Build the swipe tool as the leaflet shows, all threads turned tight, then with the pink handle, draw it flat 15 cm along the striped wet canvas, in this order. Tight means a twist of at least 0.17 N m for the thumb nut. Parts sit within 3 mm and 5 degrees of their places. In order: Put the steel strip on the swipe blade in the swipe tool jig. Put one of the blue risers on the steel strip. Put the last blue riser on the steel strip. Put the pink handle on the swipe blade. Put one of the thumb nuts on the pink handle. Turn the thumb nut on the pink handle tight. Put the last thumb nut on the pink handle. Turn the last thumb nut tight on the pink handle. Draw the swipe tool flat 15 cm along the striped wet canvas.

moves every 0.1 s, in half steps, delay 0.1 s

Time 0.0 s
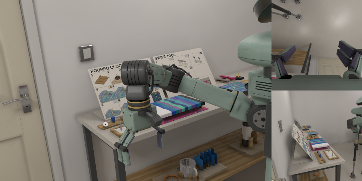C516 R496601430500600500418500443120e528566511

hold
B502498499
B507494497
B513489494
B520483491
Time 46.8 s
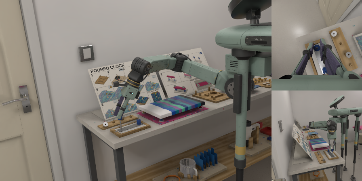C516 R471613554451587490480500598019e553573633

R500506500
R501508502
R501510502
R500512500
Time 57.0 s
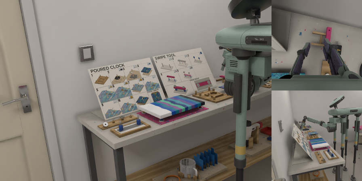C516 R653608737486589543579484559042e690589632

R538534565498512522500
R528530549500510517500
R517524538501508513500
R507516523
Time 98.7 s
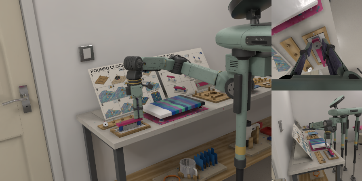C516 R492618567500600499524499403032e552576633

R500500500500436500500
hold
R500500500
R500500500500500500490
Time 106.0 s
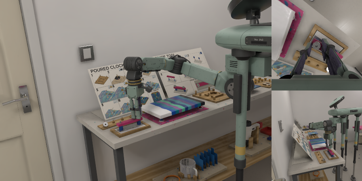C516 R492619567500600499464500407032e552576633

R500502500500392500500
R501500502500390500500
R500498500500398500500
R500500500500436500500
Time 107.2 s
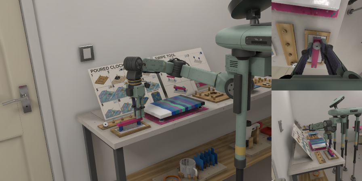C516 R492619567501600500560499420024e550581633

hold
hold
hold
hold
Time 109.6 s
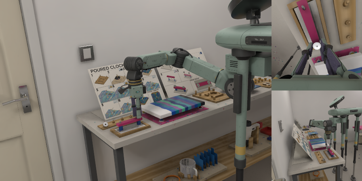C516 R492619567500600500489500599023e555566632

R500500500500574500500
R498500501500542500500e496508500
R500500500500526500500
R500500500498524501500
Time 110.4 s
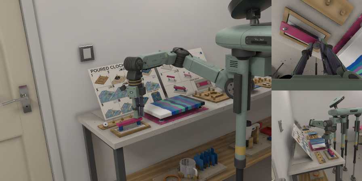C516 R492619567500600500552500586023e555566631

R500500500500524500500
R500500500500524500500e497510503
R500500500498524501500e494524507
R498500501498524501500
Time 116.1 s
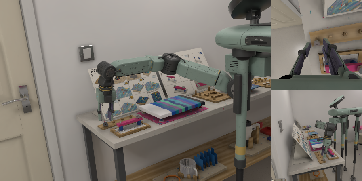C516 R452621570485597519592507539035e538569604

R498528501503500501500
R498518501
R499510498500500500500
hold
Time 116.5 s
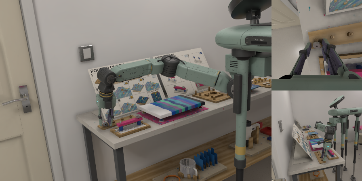C516 R451627570484597521592507539034e538571605

hold
R500500500500500500485
hold
hold
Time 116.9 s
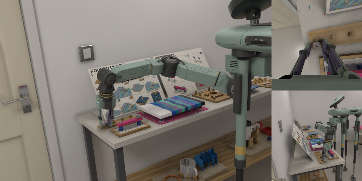C516 R451628570484597520592507539033e538571605

hold
hold
hold
R500500500500500500493
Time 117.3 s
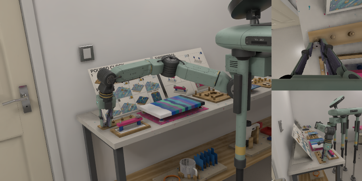C516 R451628570484597520592507539024e538571605

hold
hold
hold
R500494500
R500488500
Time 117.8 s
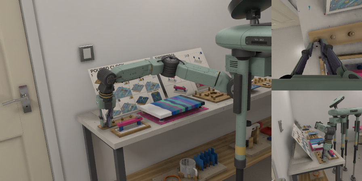C516 R451628570484597520592507539023e538571605

R500476500500498500500
R502468499502494499500
R504466499501488497500
R505468496503480497500
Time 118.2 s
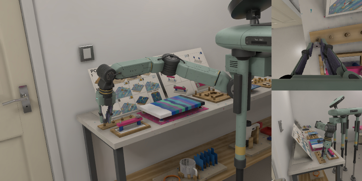C516 R451622570484597520591506542023e538569604

R507476495505472496500
R508488493507466495500
R508494493507464495500
R508494493507462495500
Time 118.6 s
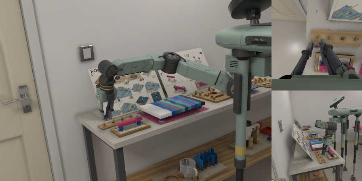C516 R453618569483596520580501560023e539567604

R509494495507462495500
R509496495507464495500
R508496493507462495500
R510494492507462495500
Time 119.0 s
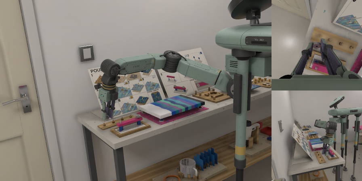C516 R455617567480596520559495580023e540566606

R510494492507462495500
R510494492509462495500
R509496495509464495500
R509496495509464495500e500512511
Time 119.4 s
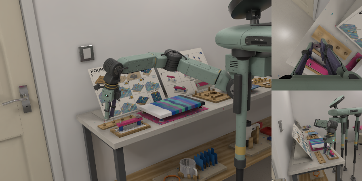C516 R457616565478596520534488593023e542565608

R509496495507462495500e498520516
R508496493509462495500e502510512
R508494493509462496500e503502507
R510494492509464496500
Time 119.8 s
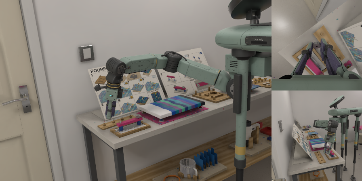C516 R458615564476595519506482598023e542567610

R510496494509464496500
R509496495511464496500
R508494493511462496500
R510494492510462494500
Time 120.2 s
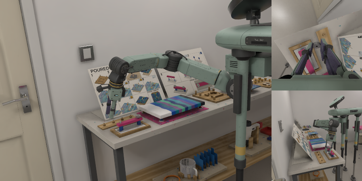C516 R460614563473594520479474594023e543566612

R510496494510462494500
R509496495509462496500
R508496493509464496500
R510494494511464496500
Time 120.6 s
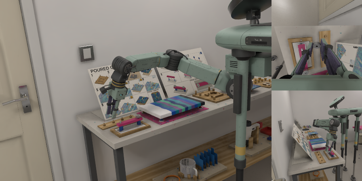C516 R462613561471594519452469582023e544565613

R510494492511462496500
R509494495511464496500e498510507
R509496495513464495500e495522508
R509496495513464495500e496516506
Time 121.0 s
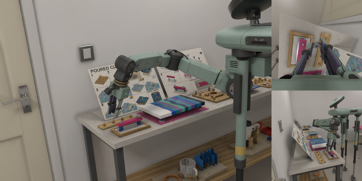C516 R465611560469593518431464563023e544565615

R508496493513464495500
R510496492513464495500
R510496492511464496500
R509494495511462496500
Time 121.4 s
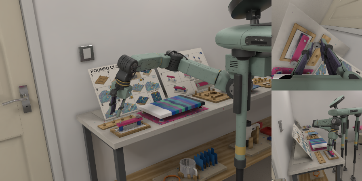C516 R466611558467592519416462538023e544567615

R509494495514462497500
R510496494514464497500
R510496492513464495500
R508496493513464495500
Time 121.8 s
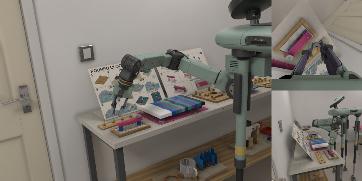C516 R469610557464592518408462510023e545566617

R507498495513464495500
R505500496514464497500
R503500497514466497500
R504502499514464497500
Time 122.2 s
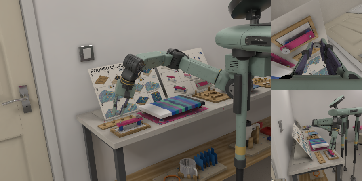C516 R470609556462591517408465481023e546565617

R502502499516464496500
R502502499516464496500
R501502497516466496500e498510505
R501502497514466497500e492528507
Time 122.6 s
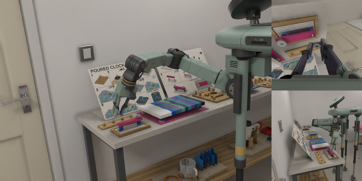C516 R470610556460590517416472453023e547564618

R503504497516464496500
R503504497516464496500
R501502497516466496500
R502502499516466498500e499504503
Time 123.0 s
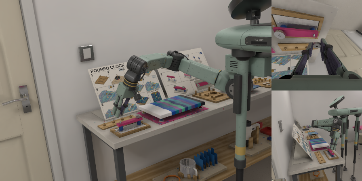C516 R471610555458589517431481430023e546568619

R502502499516466498500
R504502499516466496500
R502504499516466496500
R502506499516468496500
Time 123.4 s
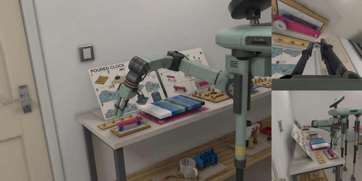C516 R471611554456588516451492413023e546568620

R502510499512476498500
R501510497508482499500
R499510498506490500500
R500508500
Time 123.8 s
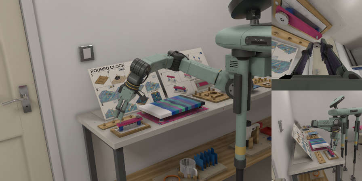C516 R471613554454588516467500406023e547568621

R502506499500498500500
hold
R500500500
hold
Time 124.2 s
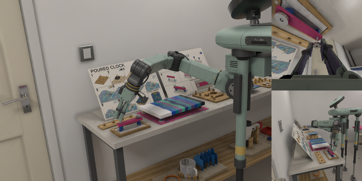C516 R471614554454587516468500405023e547568621

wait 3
R500502500
R504504499
R506508498
R506508498502500499500
R504508499
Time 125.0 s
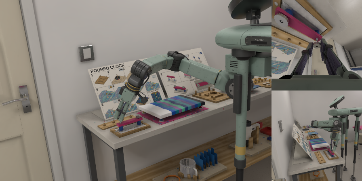C516 R472615554454587516468500405023e547568621

R502508499
R500510500
R500510500
R500510500
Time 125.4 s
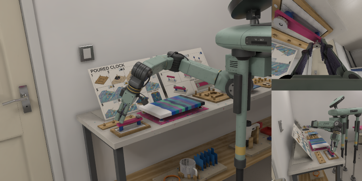C516 R473617554454587517468501405023e546569621

R500508500
R500506500
hold
R500500500
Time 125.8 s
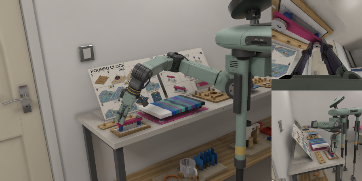C516 R473618554454587516468501405023e546570622

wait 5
R500500500500500500514
hold
hold
hold
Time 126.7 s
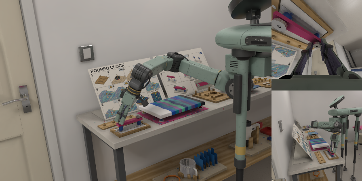C516 R473618554454587516468501405028e546570622

hold
R500500500498500494500
R497500499495500487500
R496498500491500478500
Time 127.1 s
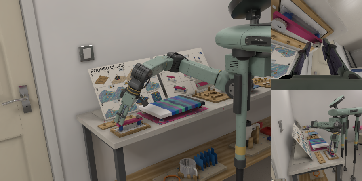C516 R473618554456588516468501405038e546570621

R496498501490500469500
R496496501488500464500
R496496501486500463500
R494498502486500465500
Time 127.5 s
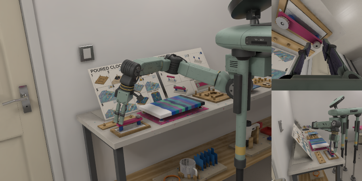C516 R472618554475596509468501405038e543572618

R494500502490500468500
R498502501493500477500
R500506500496500489500
R500506500499500496500
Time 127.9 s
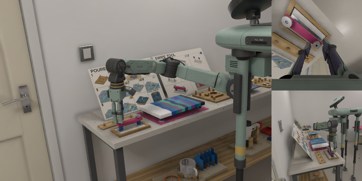C516 R471617554498600501468500405038e539575611

hold
hold
hold
hold
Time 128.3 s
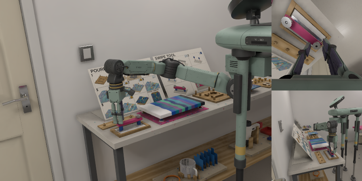C516 R471618554500600500468500405038e539576611

R498500501500500500484
hold
hold
hold
hold
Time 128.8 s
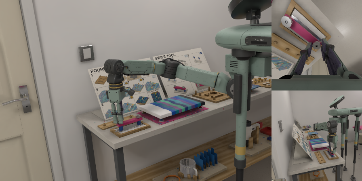C516 R471618554500600500468500405026e538576611

R502500499500500500496
hold
R500500500
hold
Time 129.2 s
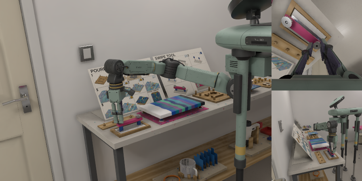C516 R471618554500600500468500405023e539576611

hold
R500500500500546500500
R500500500500592500500
R500500500500610500500
R500500500500608500500
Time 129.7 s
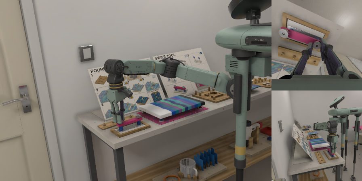C516 R471618554500600500432500427023e539575611

R500500500500612500500
R500500500500610500500
R500500500500612500500
R500500500500612500500
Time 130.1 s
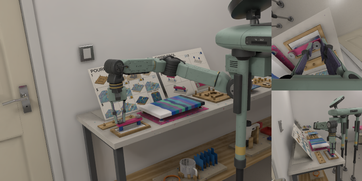C516 R471618554500600500400500500023e539573611

R498500501500610500500
R500500500500608500500
R500500500500610500500
R500500500500612500500
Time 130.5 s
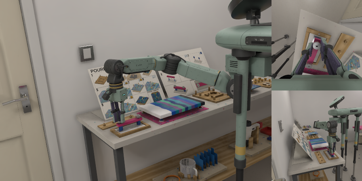C516 R471618554500600500432500573023e540570610

R500500500500610500500
R500500500500612500500
R500502500500612500500
R500502500500612500500e503490497
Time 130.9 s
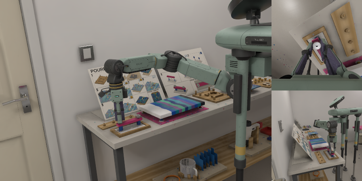C516 R471618554500600500507500600023e542566610

R500502500500612500500e498504501
R500502500500610500500
R501502502500612500500e500498500
R501502502500610500500e496508501
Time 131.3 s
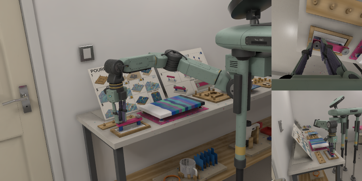C516 R471618554500600500578500563023e542565609

R500502500500610500500
R500502500500610500500
R500502500500610500500
R500502500500604500500
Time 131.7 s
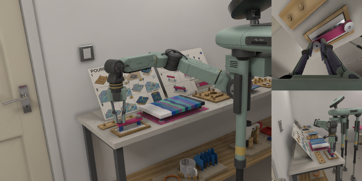C516 R471618554500600500599500486023e542564609

R500502500500564500500
hold
hold
hold
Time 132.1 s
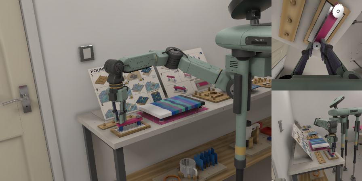C516 R471618554500600500586500449023e543562608

R500502500500500500510
R500502500500500500508
hold
hold
R500498500500474500500
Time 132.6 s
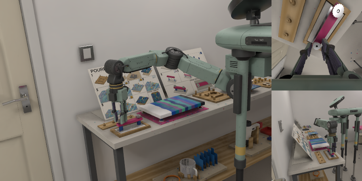C516 R471619554500600500586500449031e543562608

R500498500500432500500
R500500500500402500500
R500500500500392500500
R500500500500388500500
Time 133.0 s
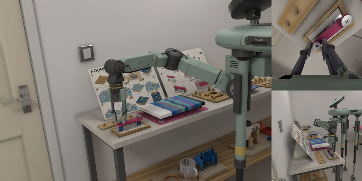C516 R471618554500600500599500488031e542564609

R500500500500388500500
R500500500500390500500
R500500500500390500500
R500502500500390500500
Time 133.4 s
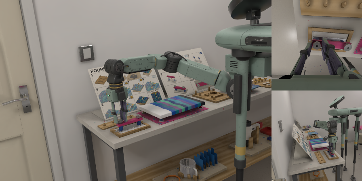C516 R471618554500600500576500565031e541568610

R500502500500390500500
R500500500500390500500
R500498500500390500500
R500500500500390500500
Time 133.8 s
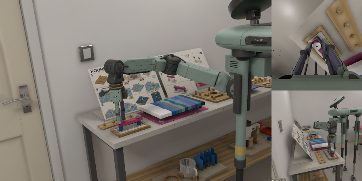C516 R471618554500600500504500600031e540571611

R499502498500390500500
R500500500501392502500
R500500500500392500500
R500500500500388500500
